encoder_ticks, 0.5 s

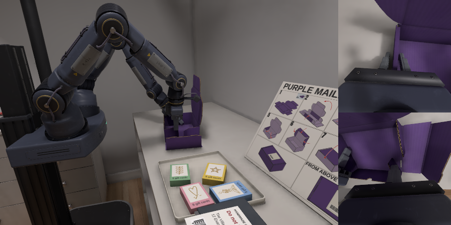R joints 5 47 11 92 -20 45 24, 508 -130 70, -2 25 -97, -12 -96 -24, 0. L joints -39 65 -37 103 -27 -11 43, 576 77 25, 58 -8 -81, -13 -99 0, 26. Torso joints 510. Base. Camera 355 -976 387, 14 95 -28, 98 -17 -8
2107,2578,2174,3099,1821,2555,2325,0,1609,2783,1632,3218,1745,1919,2532,26,510,0,0,2048

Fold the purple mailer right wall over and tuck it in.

2219,2506,2204,3040,1862,2651,2183,40,1761,2597,1879,3156,1679,2271,2434,20,510,0,0,2048
